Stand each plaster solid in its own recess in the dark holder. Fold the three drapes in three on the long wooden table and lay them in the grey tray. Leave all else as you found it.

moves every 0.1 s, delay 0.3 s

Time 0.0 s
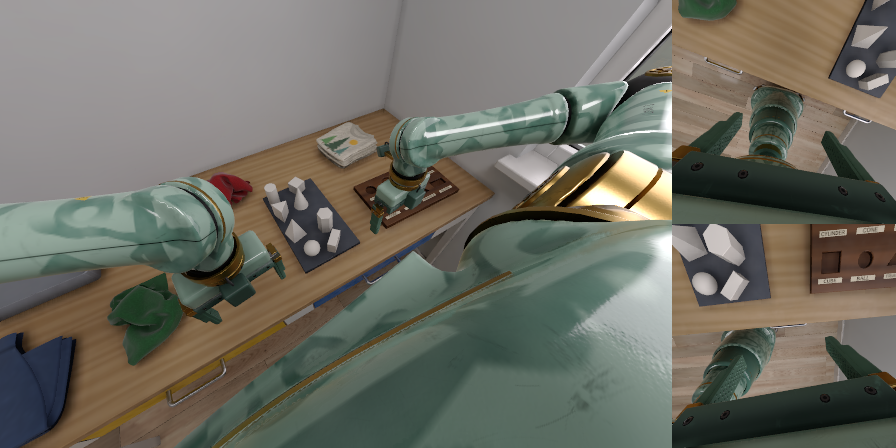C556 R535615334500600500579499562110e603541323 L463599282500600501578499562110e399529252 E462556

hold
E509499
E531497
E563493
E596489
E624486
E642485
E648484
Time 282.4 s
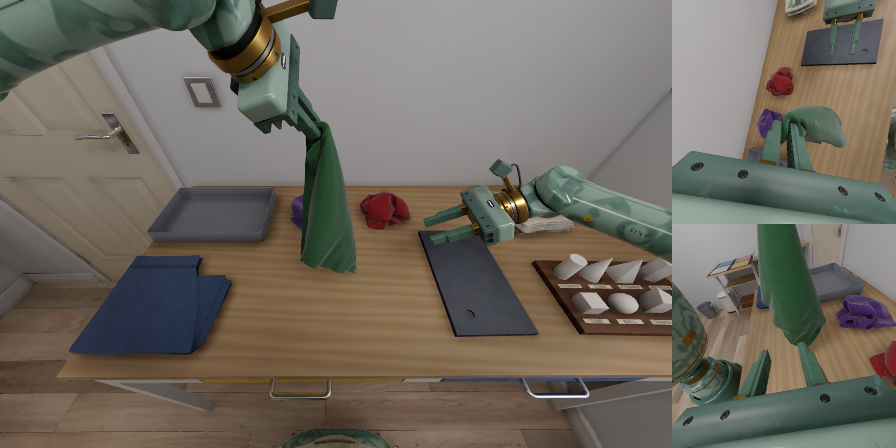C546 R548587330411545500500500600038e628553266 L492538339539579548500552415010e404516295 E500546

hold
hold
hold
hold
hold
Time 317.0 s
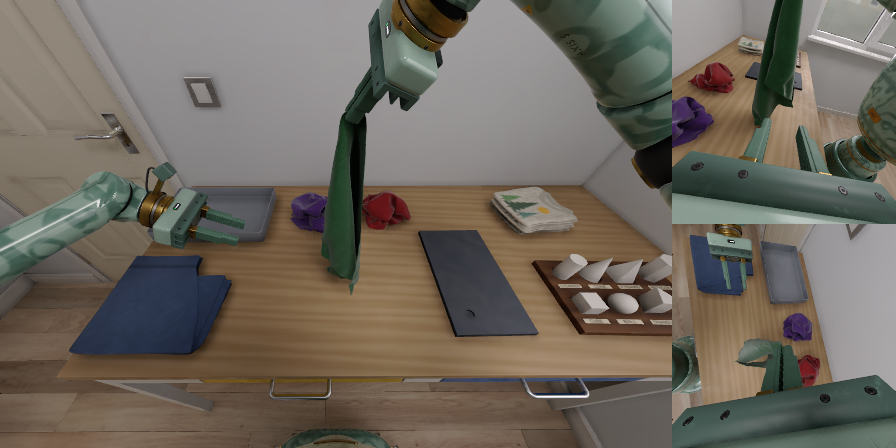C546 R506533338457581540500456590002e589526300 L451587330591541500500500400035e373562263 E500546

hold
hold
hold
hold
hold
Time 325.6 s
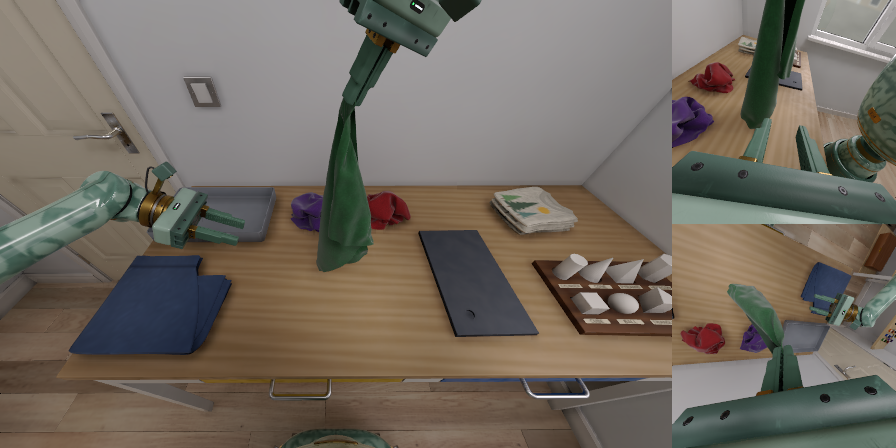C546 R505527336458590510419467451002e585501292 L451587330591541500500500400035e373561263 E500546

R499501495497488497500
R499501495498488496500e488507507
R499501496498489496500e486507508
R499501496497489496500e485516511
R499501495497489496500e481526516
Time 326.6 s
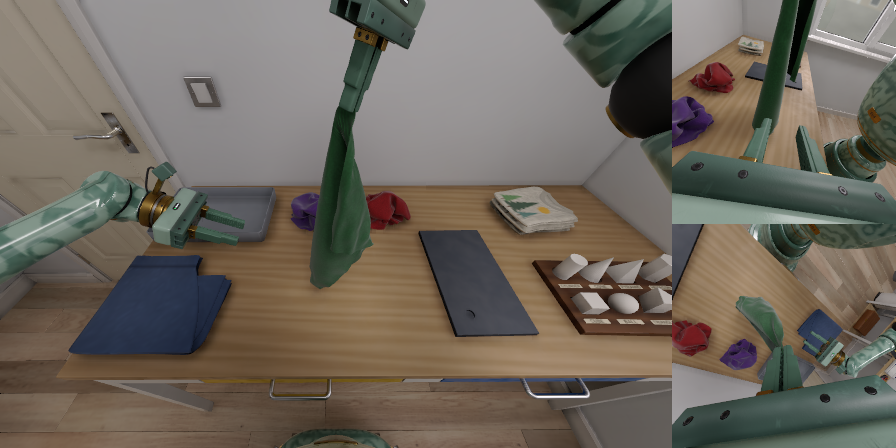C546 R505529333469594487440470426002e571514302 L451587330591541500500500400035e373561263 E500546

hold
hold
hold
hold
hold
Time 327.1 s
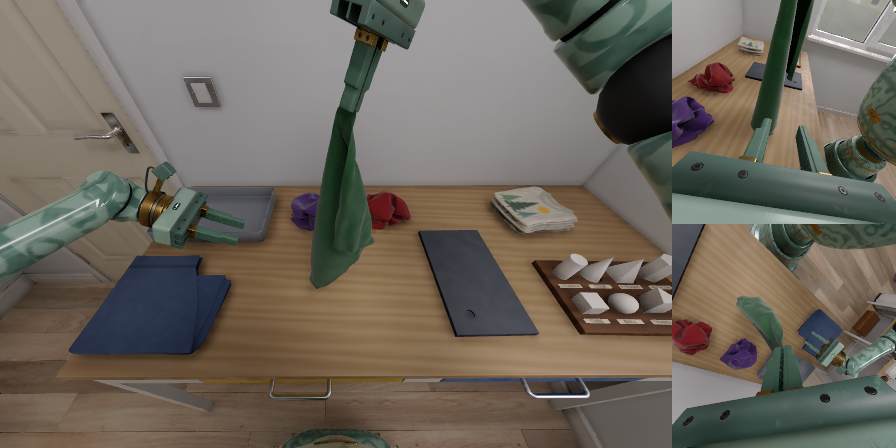C546 R505529333469594488440471426002e571514302 L451587330591541500500500400035e373561263 E500546

hold
hold
hold
hold
hold
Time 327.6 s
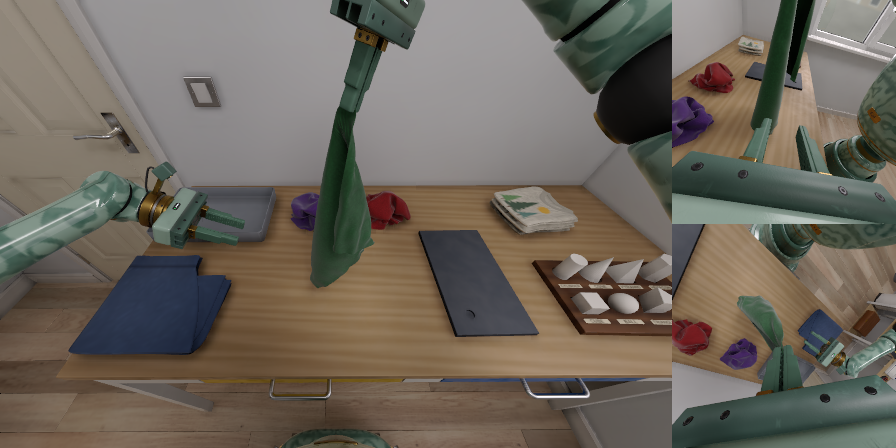C546 R505529333469594488439471426002e571514302 L451587330591541500500500400035e373561263 E500546

hold
hold
hold
hold
hold
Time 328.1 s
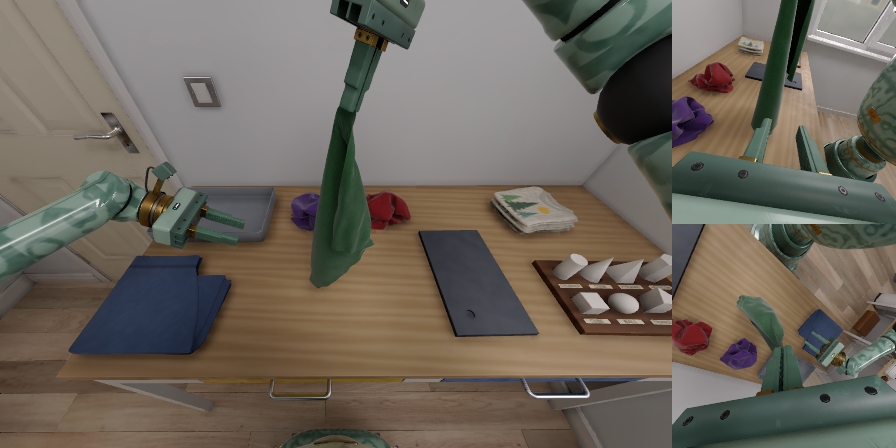C546 R505529333469594488439471426002e571514302 L451587330591541500500500400035e373561263 E500546

hold
hold
hold
hold
hold
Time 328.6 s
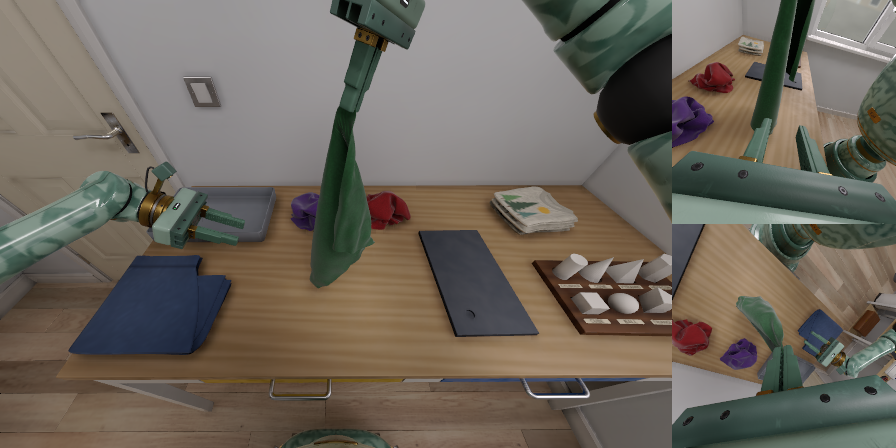C546 R505529333469594488439471426002e571514302 L451587330591541500500500400035e373561263 E500546

hold
hold
hold
hold
hold
L506500497500501499500
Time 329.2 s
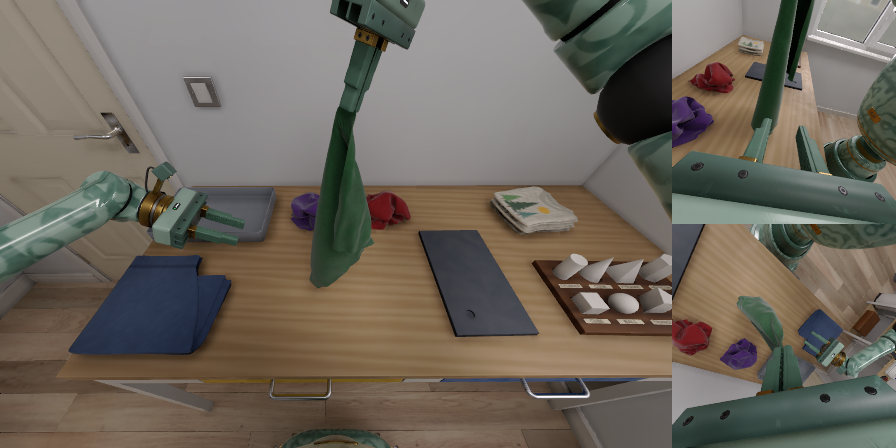C546 R505529333469594488439471426002e571514302 L451587330591541500500500400035e373561263 E500546

L513501495500503499497
L521503493500505499500
L526504492500506498500
L529504491500506498500
L529504491500507498500
L528503491500507498500
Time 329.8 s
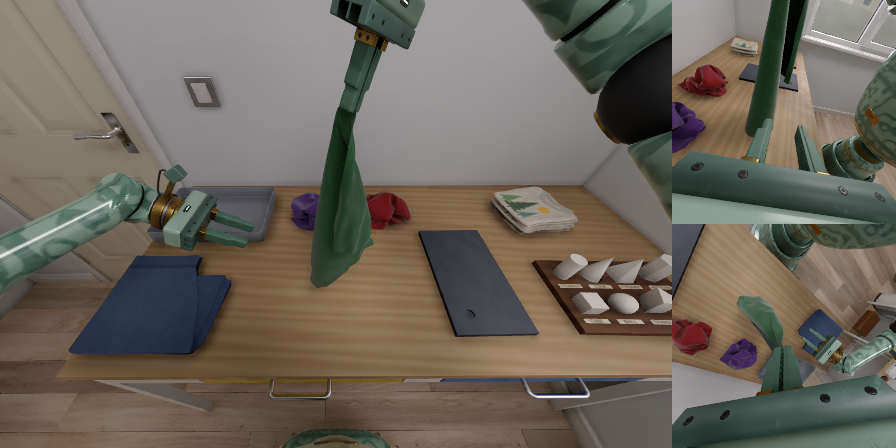C546 R505529333469594488439471426002e571514302 L459588328592539494494500400032e375564266 E500546

L528504491500506498497
L529504492500505499500e513506513
L529504493500505499500
R500500499 L529504495
L528506496
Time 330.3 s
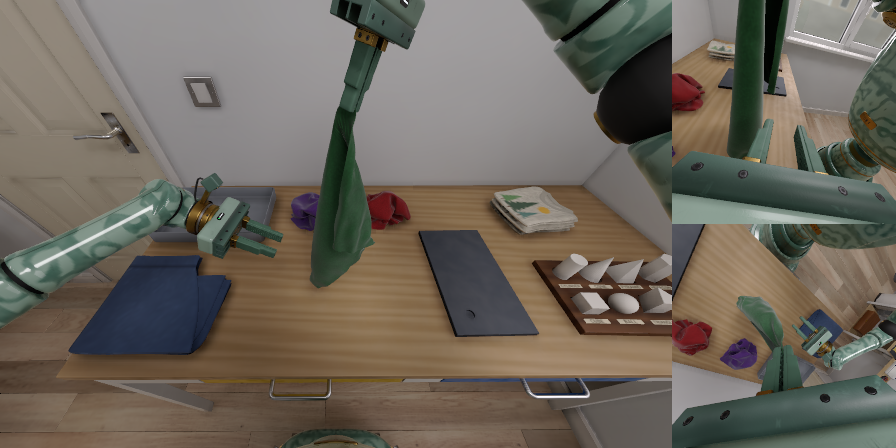C546 R505529333469594488439471426002e571514302 L474591323592536483482500402029e382569273 E500546

L525505497
L521503498
L516502498
L512502499501500500504
L506501501
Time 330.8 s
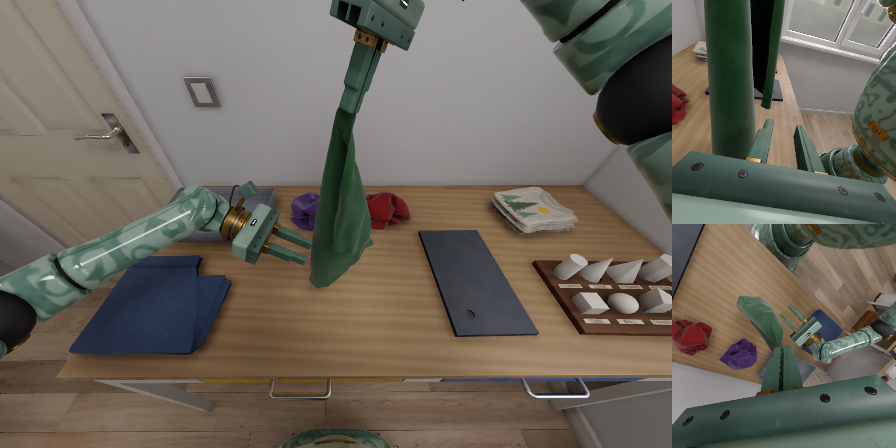C546 R505529333469594488439471426002e571514302 L488593322591536481480500402029e389574278 E500546

L502500503500500500505
L500500506
L500500508500500500506
L501499509
L501499509500500500505
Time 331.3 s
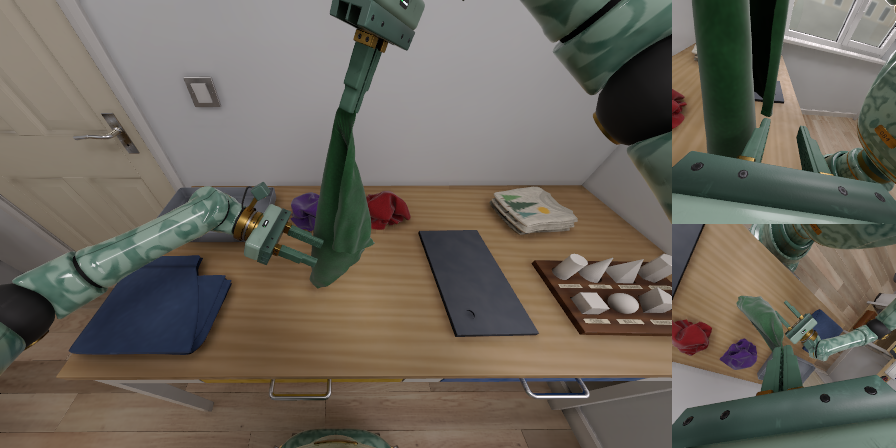C546 R505529333469594488439471426002e571514302 L491594323591536481480500402038e392575280 E500546

L500499508
L500499508500499500504
L501500507
L501500506
L500499505
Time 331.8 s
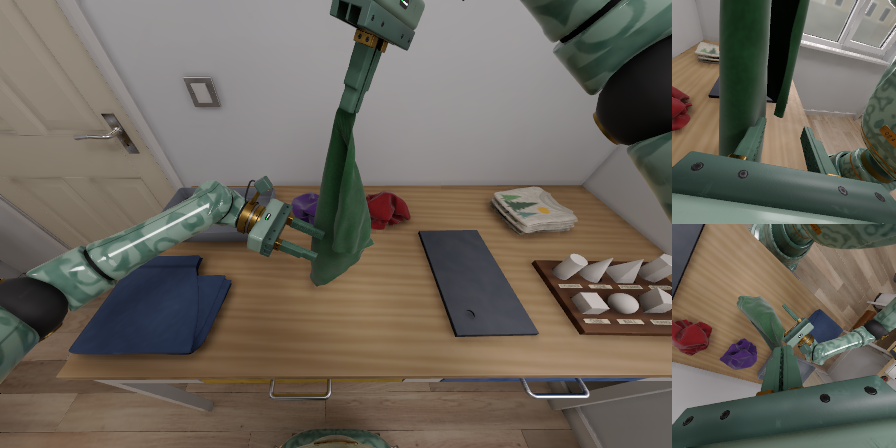C546 R505529333469594488439471426002e571514302 L491594328591536481480500402053e394574282 E500546

L500499504
hold
L500500500500500500503
hold
hold
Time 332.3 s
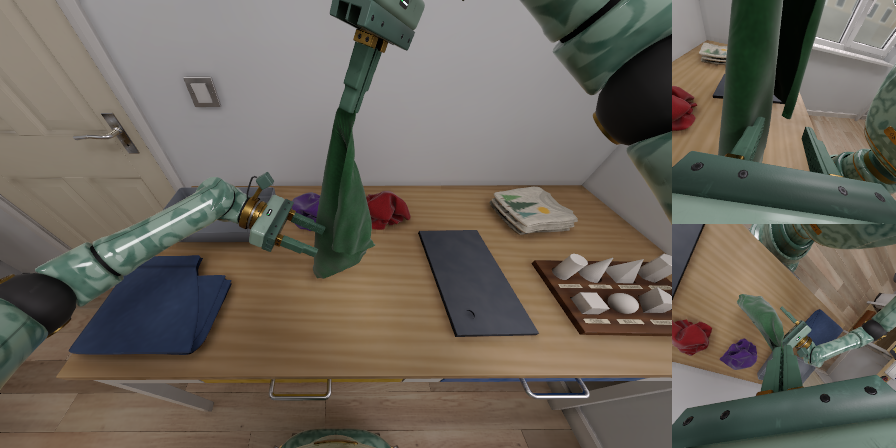C546 R505529333469594488439471426002e571514302 L492594330592536481480500402053e396574283 E500546

hold
hold
hold
hold
hold
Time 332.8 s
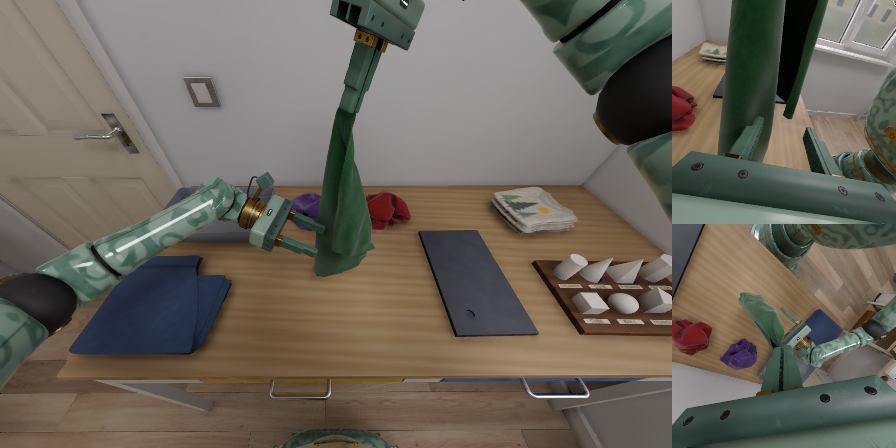C546 R505529333469594488439471426002e571514302 L492594330592536481480500402056e396574283 E500546

hold
hold
hold
hold
hold
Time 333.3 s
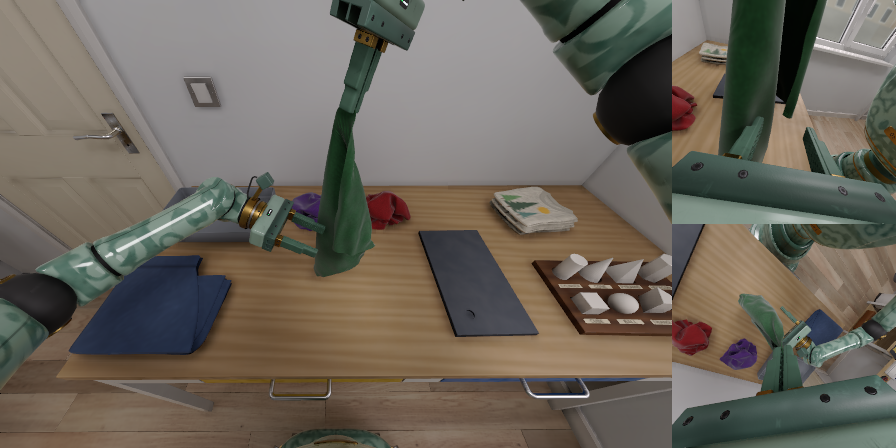C546 R505529333469594488439471426002e571514302 L492594330592536481480500402056e396574283 E500546

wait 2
L502501497501500501494
L504502495501500501488e499498501
L506502493e499499501
L507500492500500500494
L509500493
L511500494
L513500496
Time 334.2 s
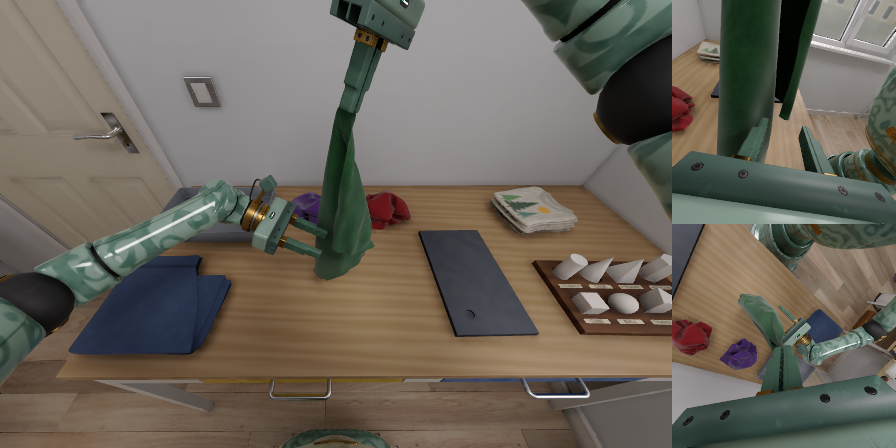C546 R505529333469594488439471426002e571514302 L494594328591537482480500402038e396574283 E500546

L513499498500501500497
L512499499
L510499499500500500497
L507500498
L502500498501500500495
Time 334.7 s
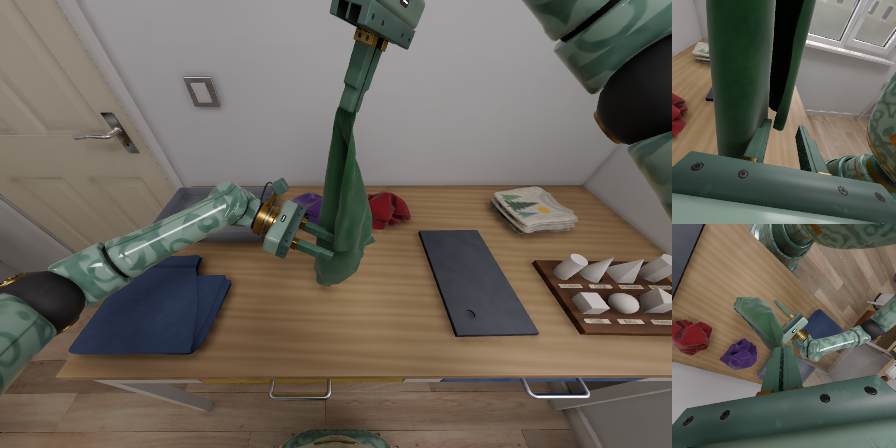C546 R505529333469594488439471426002e571514302 L500594326591537481479500402035e399575285 E500546

L498500497
L496499497500500500494
L495499497
L494499497500500500496
L494499497
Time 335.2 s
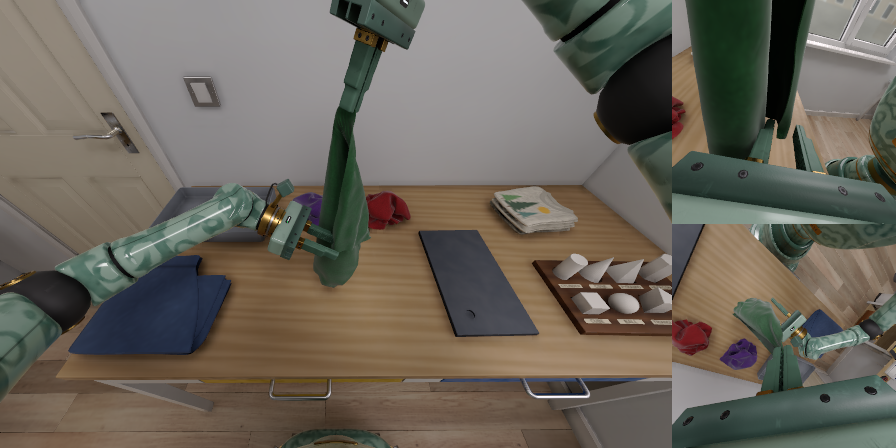C546 R505529333469594488440471426002e571514302 L501595325591537481479501402021e399575285 E500546

L495499498
L497500499
hold
hold
hold
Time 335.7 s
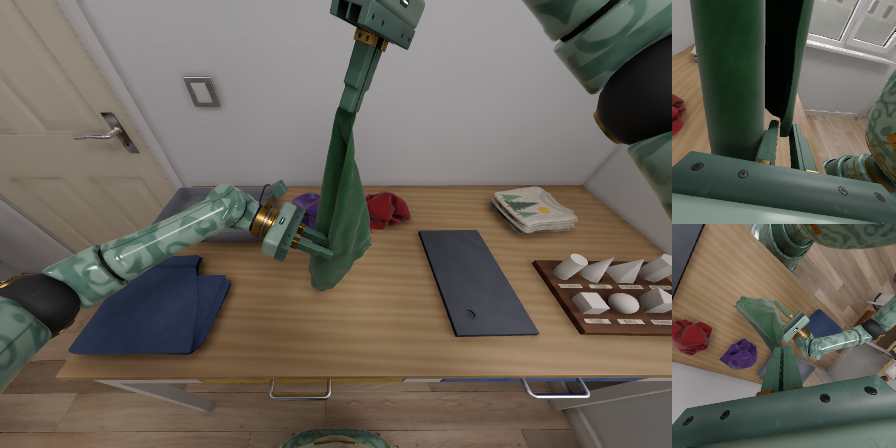C546 R505529333469594488439471426002e571514302 L498594324591537481480501402017e397575283 E500546

hold
hold
hold
L501499499500500500493
L501499499499499500492
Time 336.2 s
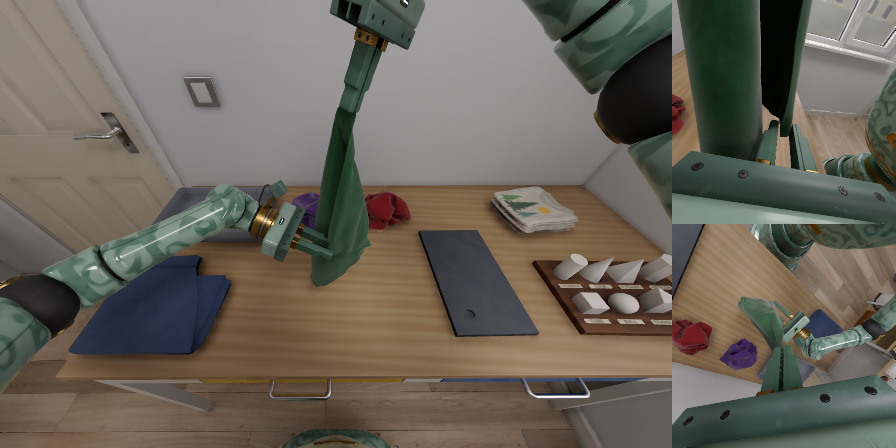C546 R505529333469594488439471426002e571514302 L498595324591537481479500402017e397575283 E500546

hold
L501500499
hold
hold
hold
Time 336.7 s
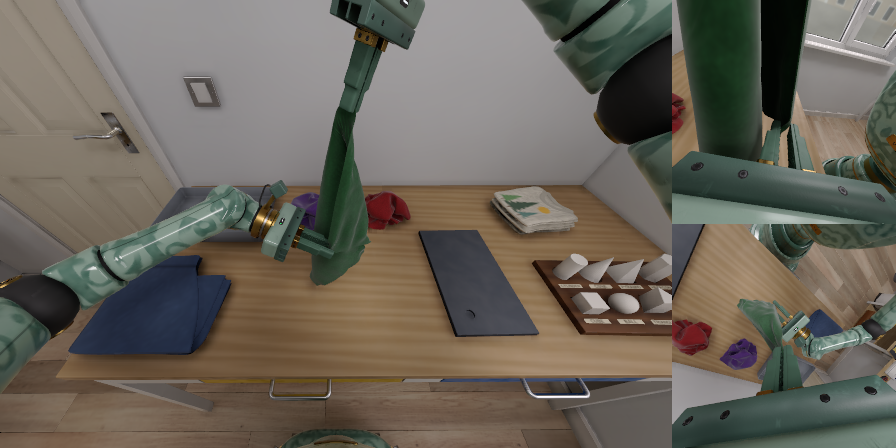C546 R505529333469594488439471426002e571514302 L499595324591537482480500402012e397575283 E500546

hold
hold
hold
hold
hold
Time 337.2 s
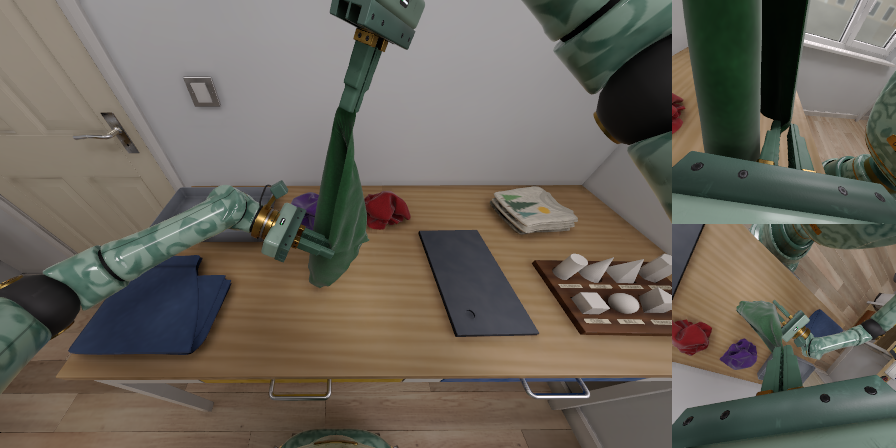C546 R505529333469594488439471426002e571514302 L499595324591537482480500402012e397575283 E500546

hold
hold
hold
hold
hold
hold
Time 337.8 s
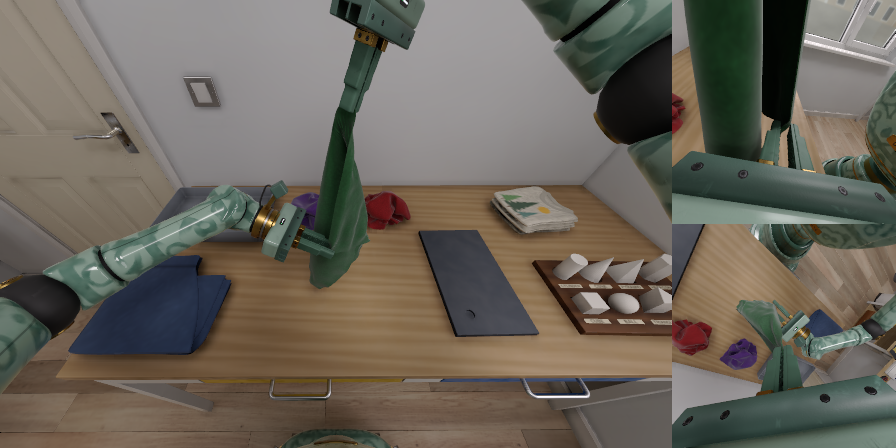C546 R505529333469594488439471426002e571514302 L499595324591537482480500402012e397575283 E500546

hold
hold
hold
hold
hold
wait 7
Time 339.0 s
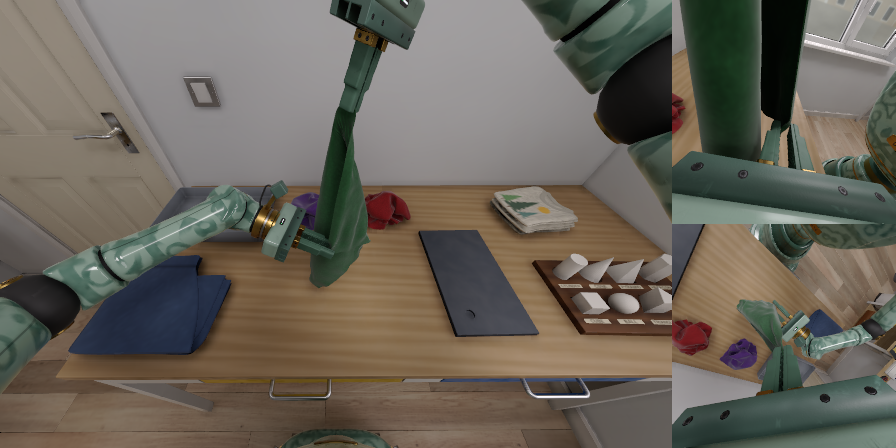C546 R505529333469594488439471426002e571514302 L499595324591537482480500402012e397575283 E500546

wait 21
L500499500500500500494
L500499500500500500494
L500500500500500500495
L500500500501500500495
L500500499501500500495
hold
hold
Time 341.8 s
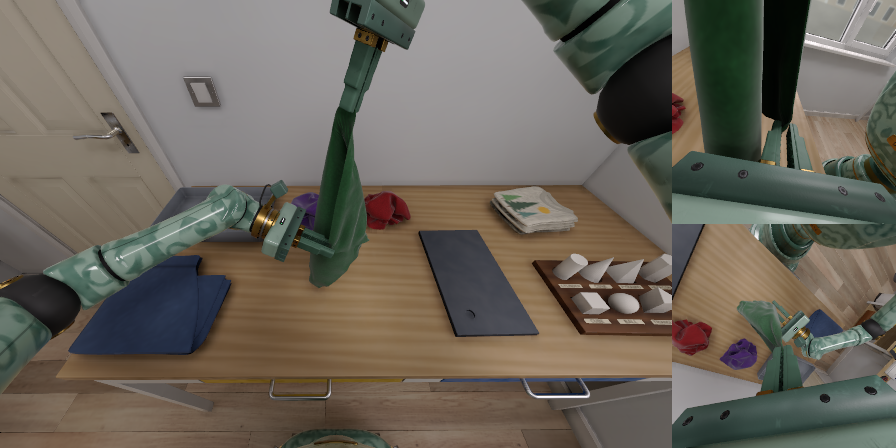C546 R505529333469594488439471426002e571514302 L499595325591537482480500402009e397575283 E500546

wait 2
R502498501499502501500 L498497501500500501500
R505496503498506502500 L495495503502499503500
R508494505498510503500 L492493506503498505500
R511494507497513503500 L489491508504497506500
R512494507497514504500 L487489508505496506500
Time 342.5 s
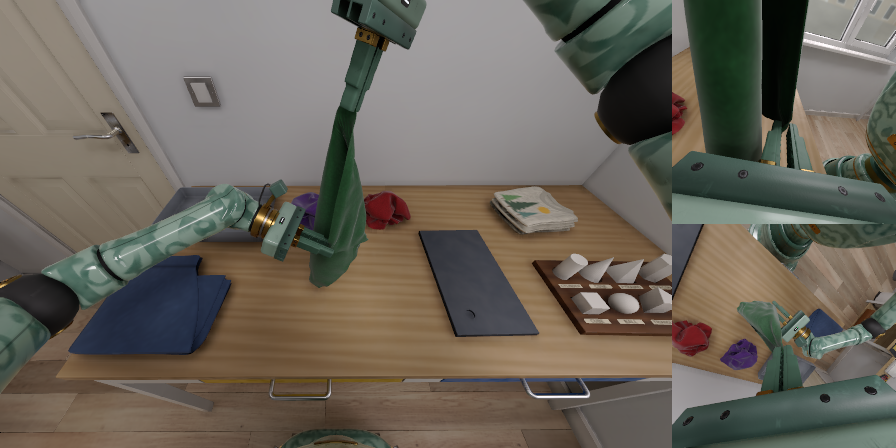C546 R506528334467594488437469429002e572514302 L498594325591538483481501402009e396574284 E500546

R511494507496515504500 L488489508505497507500
R510495507496515504500 L488489508504497507500
R511495508497515504500 L488489508504497507500e492481502
R511496507497515504500 L488488509505496507500
R511496507496514504500 L488487509505497507500
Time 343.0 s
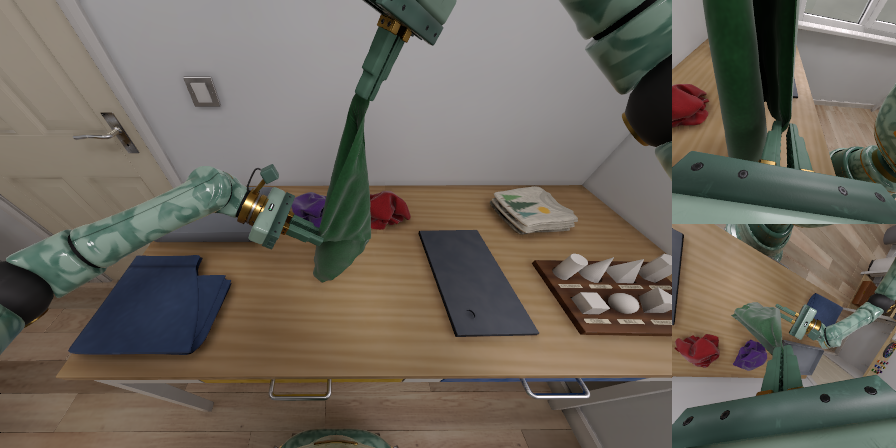C546 R511525338458591492424460449002e578514301 L492588329586550491486507401009e392567284 E500546

R510497507496514504500 L489488508504497507500
R510498507497515504500 L489488509504497506500
R510498507497515504500 L489487509505497506500
R510498506496514504500 L489486508505497507500
R509499506496514504500 L490486508505496507500
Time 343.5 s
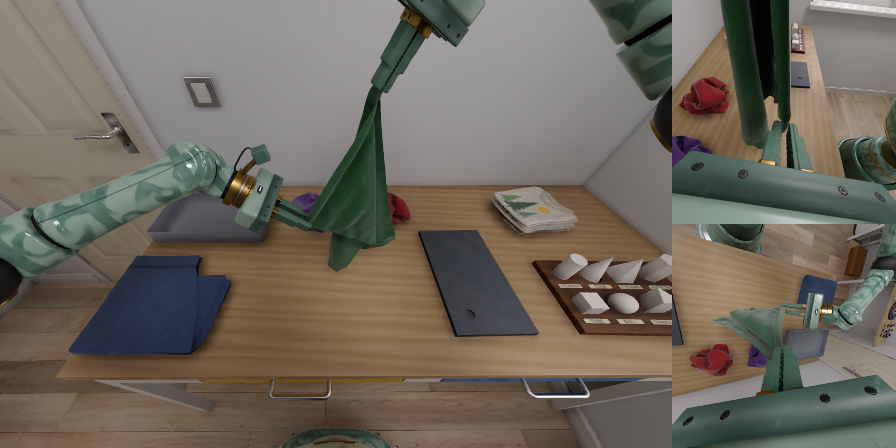C546 R517524342451587498416452473002e585516299 L486582334580560501491513401009e388558285 E500546

R509500507497515504500 L490486509504496507500
R509500507497515504500 L490486509504497507500
R509500506496515504500 L490486509505497507500
R508501506496515504500 L491485509505497507500
R507502506497514504500 L491485509505497507500
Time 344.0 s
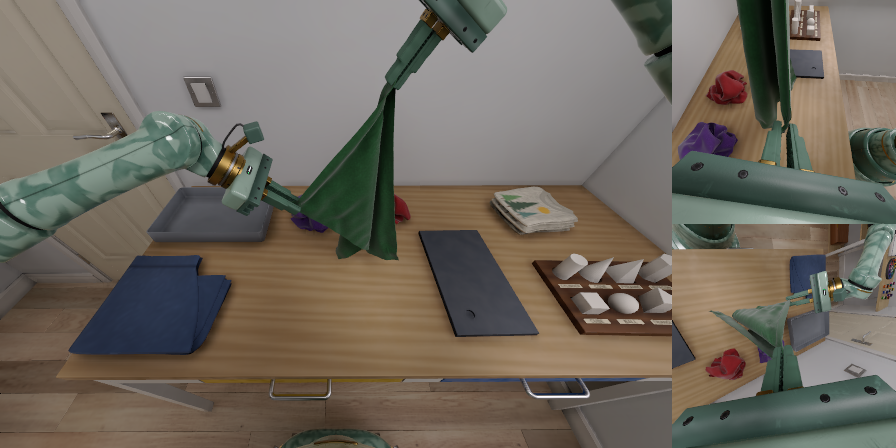C546 R522524346445583507417445499002e592518297 L480575339572569511495521402009e387550286 E500546

R507502507497514504500 L492485509504496506500
R508502507496514504500 L492485509504496506500
R507503506496515504500 L492485509505497507500
R506504506497515503500 L493485509505497507500
R506504506497515504500 L493484510505497507500
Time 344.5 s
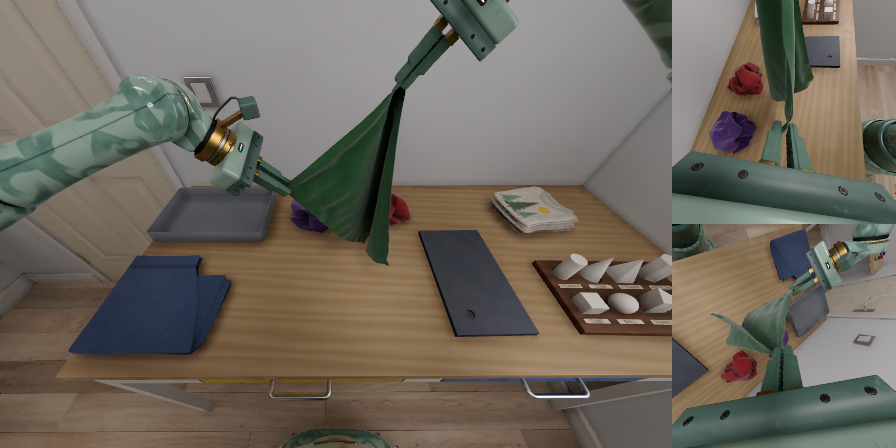C546 R526525350442580516424440525002e597520295 L475567344562576521499528404009e387543287 E500546

R506504506497514504500e510500495 L493484510504496507500
R506504506496514504500 L494484509504496507500
R505504506496515504500 L494484509505497507500
R504505506496515504500 L494484509505497507500
R503506505497514504500 L495485509505496507500
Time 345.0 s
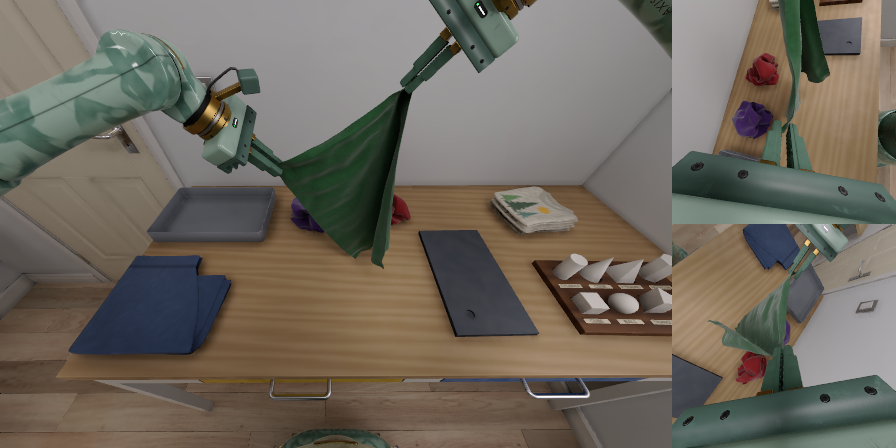C546 R529527353442577526438438547002e602521292 L472559349550581531500536407009e389536289 E500546

R503506506497514504500 L496485509504496507500
R503506506497515504500 L496484509504497507500
R503507506496515504500 L496484510505497506500
R502507505496514504500 L497485510505497506500
R501507506497514504500 L497485509505496507500
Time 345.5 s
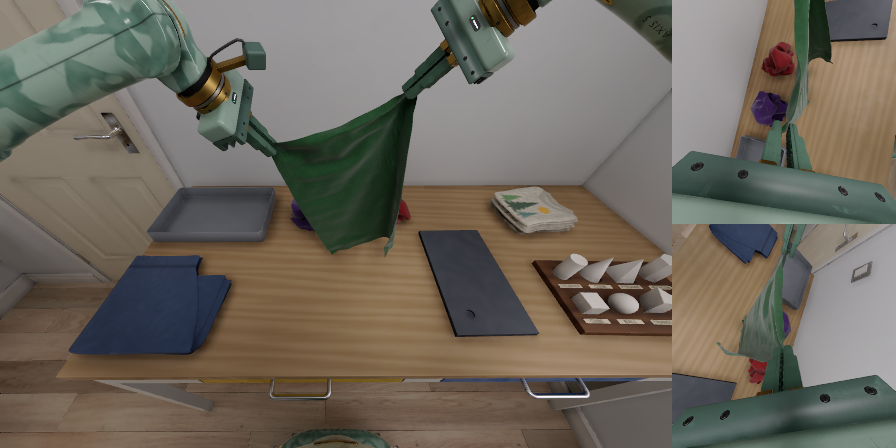C546 R531531357445575537458437566002e605522290 L469552354538583540501543410009e393529291 E500546

R501507506497515503500 L498485509505496507500
R501508506496515503500 L498485509505497507500
R500508505496514504500 L498486509504497507500
R500508505497513504500 L499487508504497506500
R500507504498511503500 L500490507504497505500
